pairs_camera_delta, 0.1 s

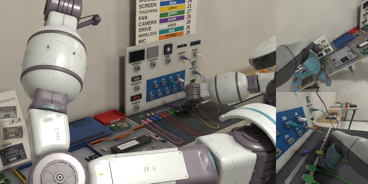R 251 95 2108, -40 59 70, 74 -24 63, 3, tips 24 41 133, 27 74 135, 9 55 82. L -247 -40 1167, -1 93 38, 63 30 -72, 119, tips 21 14 152, 30 -130 154, 6 -130 154. Base. Camera 887, 1 -93 -38

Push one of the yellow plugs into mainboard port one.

R: position x=+1 y=+2 z=+3 rotation rx=+0.0 ry=+0.4 rz=+0.2 grip=-3 thumb thumb_x=+0 thumb_y=+2 thumb_z=-1 index index_x=+0 index_y=-2 index_z=-1 middle middle_x=+0 middle_y=+0 middle_z=+0 | L: position x=+0 y=+0 z=+0 rotation rx=+0.0 ry=+0.0 rz=+0.1 | base forward=+0 left=+0 turn_left=+0.0
